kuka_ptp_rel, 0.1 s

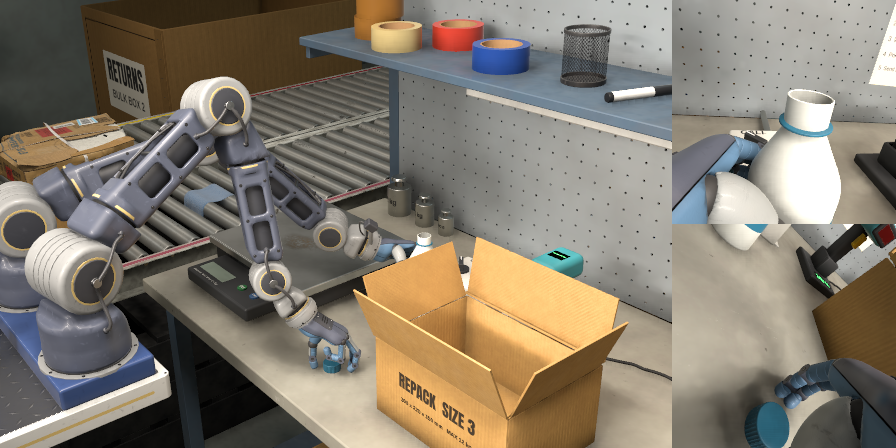R joints -10 51 -20 131 20 -30 24, 620 -243 13, 0 0 -100, 73 -69 0, 56, tips 13 5 105, 20 73 105, 5 74 105, -8 34 55. L joints -9 70 20 70 -31 -20 71, 887 -212 102, 15 -83 -55, -98 -17 0, 81, tips 13 10 103, 18 -89 104, 3 -89 105, -11 -90 102. Torso joints 633. Camera -156 -1332 903, 54 74 -41, 80 -60 -4

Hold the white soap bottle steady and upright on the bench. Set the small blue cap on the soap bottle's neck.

R: GRIP(56.5)
L: PTP_REL {A1 0.23, A2 0.01, A3 0.10, A4 0.13, A5 -0.19, A6 -0.08, A7 -0.01}
